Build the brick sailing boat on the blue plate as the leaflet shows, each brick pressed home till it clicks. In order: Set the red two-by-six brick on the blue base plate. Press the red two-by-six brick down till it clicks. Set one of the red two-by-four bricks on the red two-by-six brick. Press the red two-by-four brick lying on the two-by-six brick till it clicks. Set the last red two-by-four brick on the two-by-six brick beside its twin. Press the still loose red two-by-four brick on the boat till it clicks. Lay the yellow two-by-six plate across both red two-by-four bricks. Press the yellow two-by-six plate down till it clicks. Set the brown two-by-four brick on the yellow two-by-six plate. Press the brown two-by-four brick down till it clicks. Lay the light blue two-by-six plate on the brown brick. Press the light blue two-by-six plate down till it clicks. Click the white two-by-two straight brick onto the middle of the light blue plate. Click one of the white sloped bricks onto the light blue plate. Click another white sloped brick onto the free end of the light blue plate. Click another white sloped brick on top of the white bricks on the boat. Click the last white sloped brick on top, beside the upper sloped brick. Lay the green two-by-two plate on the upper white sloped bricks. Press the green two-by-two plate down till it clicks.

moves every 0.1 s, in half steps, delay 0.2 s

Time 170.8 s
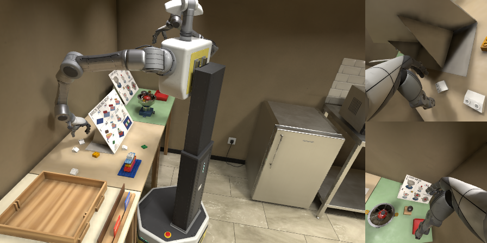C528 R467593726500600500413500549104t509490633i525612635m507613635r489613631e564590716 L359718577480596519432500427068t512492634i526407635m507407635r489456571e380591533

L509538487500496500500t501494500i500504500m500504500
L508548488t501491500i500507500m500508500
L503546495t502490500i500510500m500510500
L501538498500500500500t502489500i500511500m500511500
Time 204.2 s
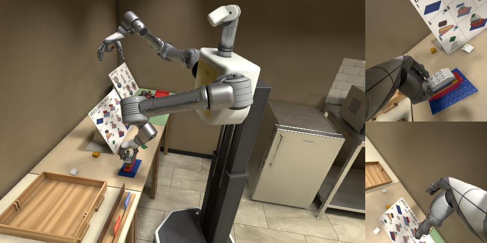C528 R411593585500600500404500473104t509490633i526612635m507613635r489544572e486590647 L447713518499600500599501488025t515472633i526431635m506430634r489453560e467603452

R507524495500516500500t502511500i500490500m500490500 L503500499t500501500i500499500m500499500
R510538494500522500500t502511500i500490500m500489500 L503498499
R515554492500528500500t502510500i500491499m500489500 L503496499t500500499i500499500
R520574488502534501500t501504500i500496500m500495500 Lm500499500
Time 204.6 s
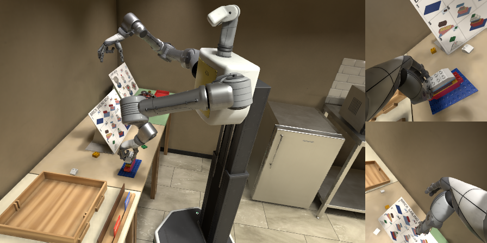C528 R411595585500600500402500479091t510498634i526604636m506606635r489544572e486591647 L447713518499600500599501488028t515474634i526429636m506429635r489453560e467603451

R521590486502536501500t501504500i500496500m500495500 L504486497t499503500i500496500m500496500
R519600485500538500500i500499500m500499500 L505466494t499507500i500491500m500490500r500502505
R520604483500538500500t500513500i499493500m500493500r500500498 L507452481t498509501i500488500m500489500r500503507
R522606484500538500500t500501500i500499500m500498500r501500500 L515448463500502500500t498510501i499488500m500488501r500503507
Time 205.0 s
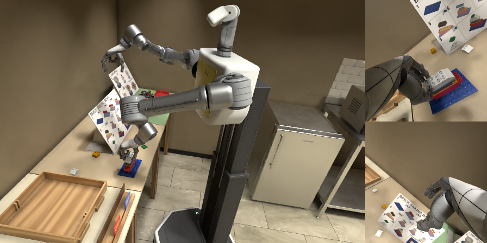C528 R414613583500600500400500505072t511507634i526596636m506596635r489544572e489600646 L447711518499600500599501488033t514476633i526426636m506426635r489453560e466600451

R522606484502538501500t500505500i500497500m500496500 L521452437500504500500t499506501r500501506
R522608484502538501500t499495500i500501500m500501500r500500501 L531466413m500496500r500501504
R521608481502538501500 L535480395500502500500r500500503
R522608484500538500500i500501500 L537488387500502500500
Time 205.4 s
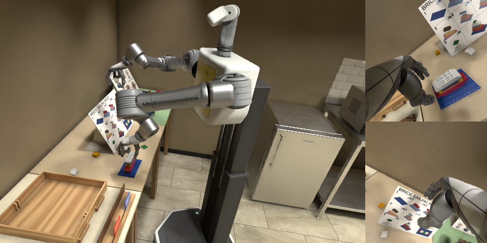C528 R417633580500600500404500529064t512512634i525593636m506592635r490544571e490610643 L450702511498600500599502487056t513485634i526414636m506413636r489456568e464593444

R522608484501538498500 L539492388501504498500
R521608486501538498500t500499500 L539494388499504497500
R518596487502534501500 L535496399
R516572490502526501500 L528496427498502499500e526500426
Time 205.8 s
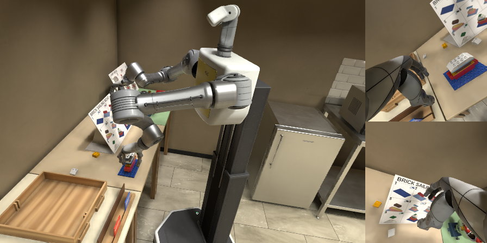C528 R421655577500600499416500554067t512509634i525593636m506593635r489544571e492627635 L457698489498600501599502484058t512486634i525413636m506412635r489456571e465587425

R513550493500518500500 L522498453500502500500e557548388
R509542496500516500500 L519498463501502498500e618614333
R508540493500514500500e501520480 L515498452e661640328
R512548490502518501500e504526475 L518498433e670616360
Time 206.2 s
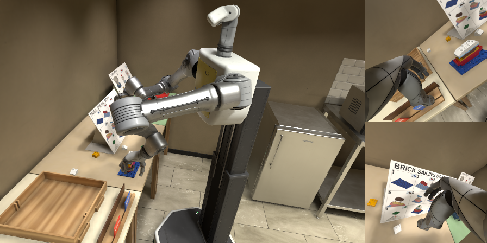C528 R424673575500600499429501571068t512509634i525593636m506593635r489544571e495640626 L463698472499600500598501482058t512486634i525413636m506412635r489456571e480595397

R517574488502528501500e511542461 L526496410501502503500e654560387
R517596488500536500500e516554446 L533496396e630504402
R518606487500538500500e520556438 L536494388501504503500e611466415
R518604487500538500500e518552437 L538494389e595446427
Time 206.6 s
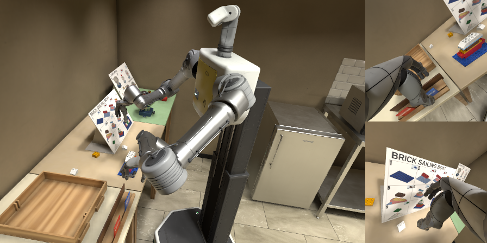C528 R427686573500600500442500582068t512509634i525593636m506593635r489544571e498647619 L467697457500600500598500481058t512486634i525413636m506412635r489456571e511609372

R520600488502538501500e517546439 L536494393500502500500e584438440
R517588488502536501500 L533496400501502498500e581444451
R515570492500532500500 L530496414501504498500e580458462
R512552495500528500500 L523496433e567472474
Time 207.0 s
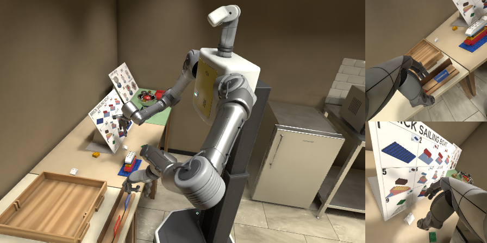C528 R429705571500600500464500593068t512509634i525593636m506593635r489544571e501655610 L474696437499600500598501480058t512486634i525413636m506412635r489456571e525600361

R508536497500522500500 L513496466
R504522497499516502500
R503510499
R502502501500502500500
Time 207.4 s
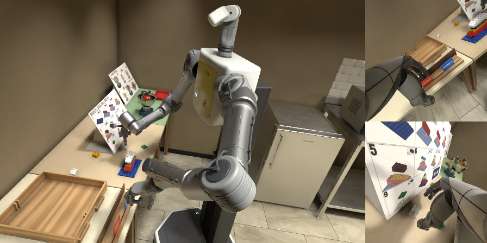C528 R432717570501600500484500599068t512509634i525593636m506593635r489544571e503661601 L479695423500600500598500478058t512486634i525413636m506412635r489456571e539594355

hold
hold
hold
hold
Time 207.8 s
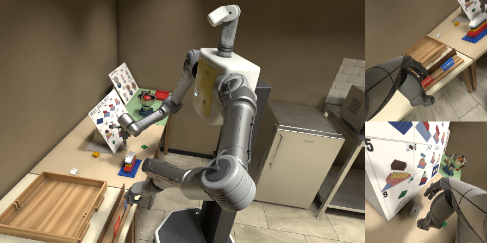C528 R432719569500600500487500599068t512509634i525593636m506593635r489544571e503661599 L479695424500600500598500478058t512486634i525413636m506412635r489456571e539594355

R501498503 L501498503
hold
R503498504 L503498504
hold
hold
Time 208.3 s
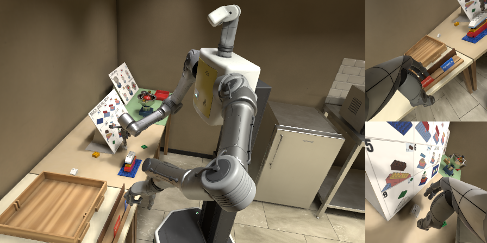C528 R432718569500600500487500599068t512509634i525593636m506593635r489544571e503661599 L479695424500600500598500478058t512486634i525413636m506412635r489456571e538594355

R496520500500498500500i500499500m500499500
R491540500502496501500t501504500i500496500m500495500
R493550501t501507500i500493500m500492500
R499546502t502510500i500490500m500490500
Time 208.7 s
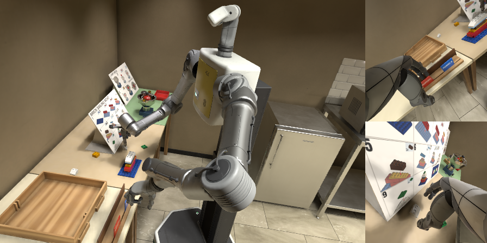C528 R432720569500600500487500599068t512509634i525593636m506593635r489544571e503661599 L479695424500600500598500478058t512486634i525413636m506412635r489456571e538594355

R502538501t502511500i500489500m500489500
R502528501499500502500t502510500i500489500m500489500
R502514501t502510500i500489500m500489500
Rt502509500i500489500m500489500
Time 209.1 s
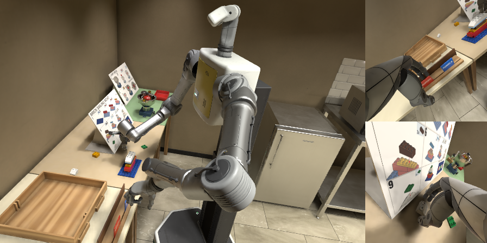C528 R431730570500600501485499599044t514520634i525581636m506580635r489544571e503663596 L479695424500600500598500478058t512486634i525413636m506412635r489456571e538594355

Rt502510500i500494500m500495500
Rt500499500i500499500m500499500
Rt501514496i499493498m500494497r500500498
R501500503t503527490i498486495m500487494r500500497
